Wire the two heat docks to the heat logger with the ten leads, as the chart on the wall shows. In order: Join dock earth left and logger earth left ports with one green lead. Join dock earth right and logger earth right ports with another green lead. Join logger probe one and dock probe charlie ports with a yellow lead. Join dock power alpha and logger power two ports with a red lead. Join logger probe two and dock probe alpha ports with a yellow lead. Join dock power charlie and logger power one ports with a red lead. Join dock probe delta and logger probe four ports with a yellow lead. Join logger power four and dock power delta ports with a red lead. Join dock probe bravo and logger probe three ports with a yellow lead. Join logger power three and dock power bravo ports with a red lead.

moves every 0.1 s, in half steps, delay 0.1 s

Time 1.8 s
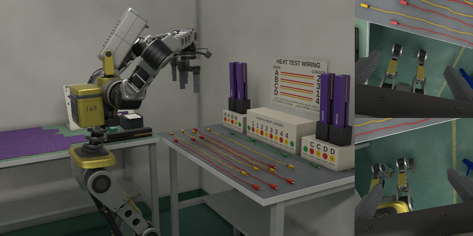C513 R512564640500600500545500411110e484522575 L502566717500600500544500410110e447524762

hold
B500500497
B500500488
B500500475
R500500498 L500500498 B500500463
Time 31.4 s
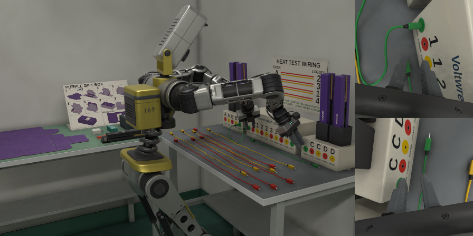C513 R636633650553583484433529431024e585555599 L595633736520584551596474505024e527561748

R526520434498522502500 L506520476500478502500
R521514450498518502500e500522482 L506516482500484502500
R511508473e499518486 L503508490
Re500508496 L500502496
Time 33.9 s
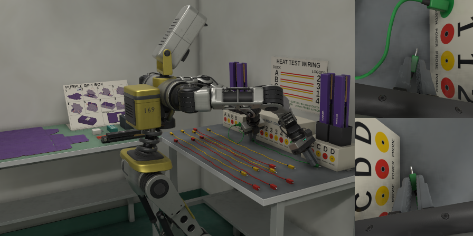C513 R645647635550583475424528441011e586566595 L597648735509584554595476521011e533573736

R489442513502472498500 L518442455500528498500
R492450519502466498500 L525450448500534496500
R494460522502462498500 L529460444500536496500
R492466521502462498500 L527466442500536496500
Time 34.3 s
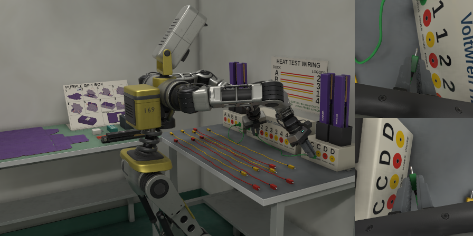C513 R643637638554583487438529427011e584560587 L600637726522583551596474502011e533565737

R490470519502464498500 L527470442498536496500
R488474519502464498500 L526474440498538496500
R486478519504464500500 L524478440498538496500
R484480519504462500500 L524482440498538496500e503484488
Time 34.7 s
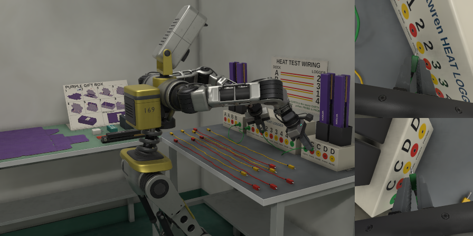C513 R641630642557582504461531413011e581557580 L606630713537583542592471476011e534561734

R484486519502462500500 L524484440498536496500
R482490516502464498500 L520488438498536498500
R482492516504464500500 L520492438498538498500
R480496518504464500500 L520494438498538496500
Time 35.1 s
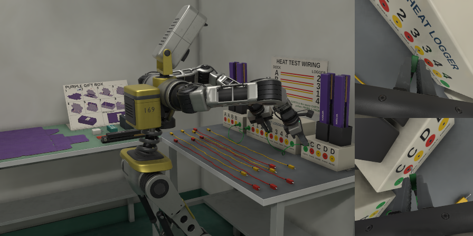C513 R637627646554582521487533407011e578557574 L611627700549582529581468451011e535559731

R480500518504464500500 L518500435496536496500
R478504516502462500500e490514479 L518506435496536498500
R479510514502462500500 L518510437496538498500
R481518514504464502500 L519516442496536498500
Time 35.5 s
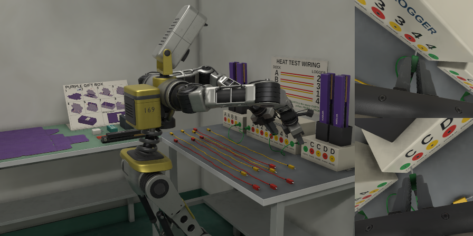C513 R633626650545581537513535407011e576558569 L615627686557581512564466431011e536560728

R490528517504466502500 L522530454496534498500
R504538518502468500500 L527540468498530498500
R518538520500478500500 L531540489498520498500
R527532517500490500500 L533532507498510498500
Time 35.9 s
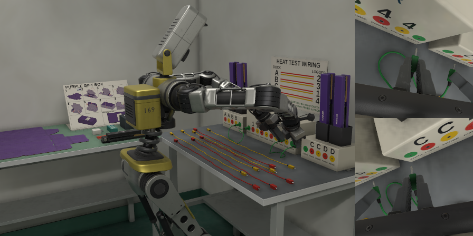C513 R631632654533580549536538415011e576562570 L620633675559580495543463418011e537567725

R519518510 L521518510
R508506503500500498500
L500500500
hold
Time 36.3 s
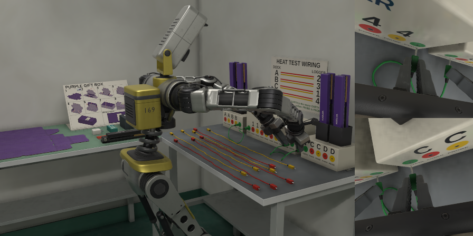C513 R635637656531580551540538416011e579564574 L625637676560580492539462416011e537572723

hold
R504498500 L504500500
R510498503 L508498503500500502500
R512500505 L510500503
